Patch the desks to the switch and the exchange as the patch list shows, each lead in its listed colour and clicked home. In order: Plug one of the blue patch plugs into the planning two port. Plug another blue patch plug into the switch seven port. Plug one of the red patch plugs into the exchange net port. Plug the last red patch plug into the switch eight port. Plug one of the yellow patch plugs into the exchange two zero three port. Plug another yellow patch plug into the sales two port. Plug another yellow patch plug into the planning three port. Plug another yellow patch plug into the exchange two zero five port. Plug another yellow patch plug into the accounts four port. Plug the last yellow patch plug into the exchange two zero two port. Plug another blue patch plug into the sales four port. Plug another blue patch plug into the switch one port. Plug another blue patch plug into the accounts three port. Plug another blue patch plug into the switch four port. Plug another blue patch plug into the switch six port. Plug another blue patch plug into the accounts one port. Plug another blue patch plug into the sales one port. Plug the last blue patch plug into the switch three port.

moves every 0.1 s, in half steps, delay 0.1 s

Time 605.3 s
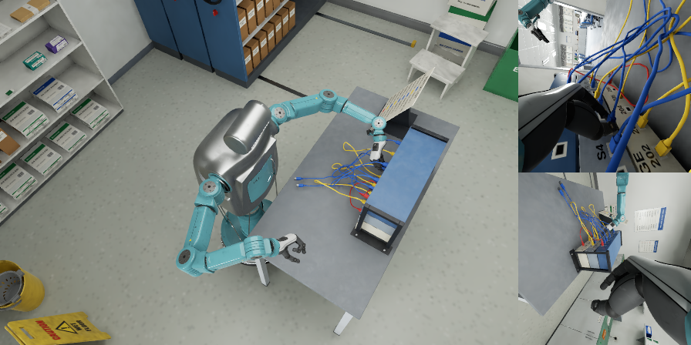C558 R509834363554576463558499581015t515526624i515568626m506544574e409827359 L621898494546579459560506580002t517465624i516441627m507454563e556850567

L499500503501498497500t501471488i506532485
L494500506t501471487i506532484
L491500508t501475490i505528488
L491500508t500482494i504520492m500500499
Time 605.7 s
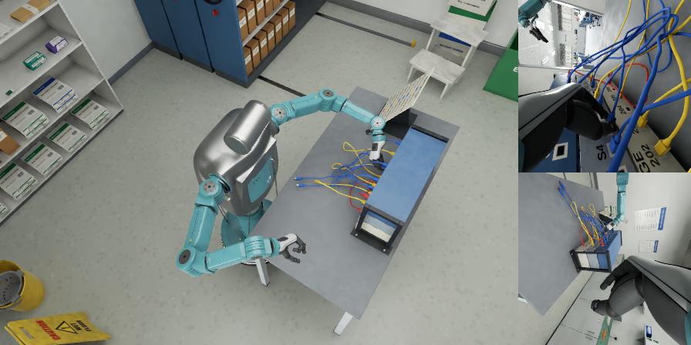C558 R510834363554576463558499581015t515526624i515568626m506544574e409827359 L620898495548578460559505580002t517465625i516442626m507454563e555850569

L493500504t499485495i503517494
hold
hold
Lm500500501
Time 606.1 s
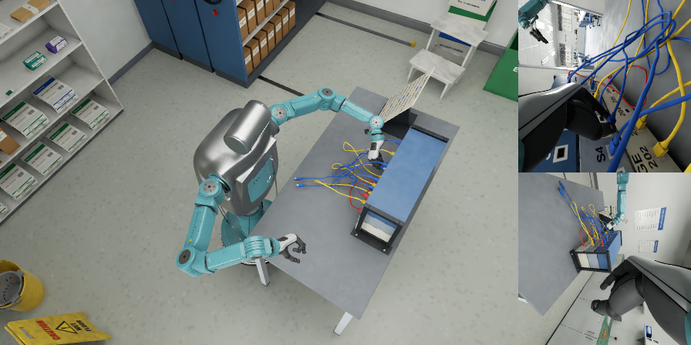C558 R510834363554576463558499581015t515526624i515568626m506544574e409827359 L619898496548578460559505580003t515466625i516441627m507454562e554849570

hold
L499498498498498504500
L500494496497494506500
L501494495496494505500
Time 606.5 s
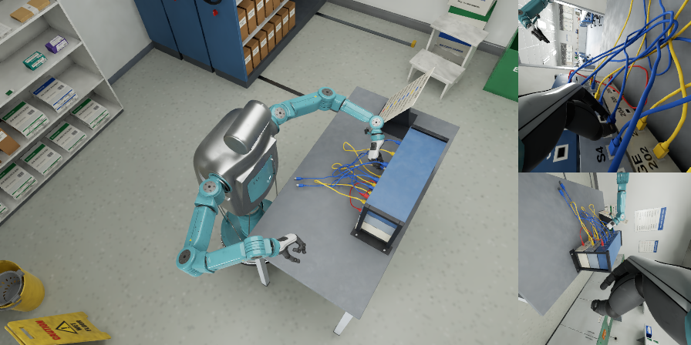C558 R510834363554576463558499581015t515526624i515568626m506544574e409827359 L619897495546579460558507581003t515466625i516441627m507454563e554849570

L506498494
L509500495
L510500494
L509500492
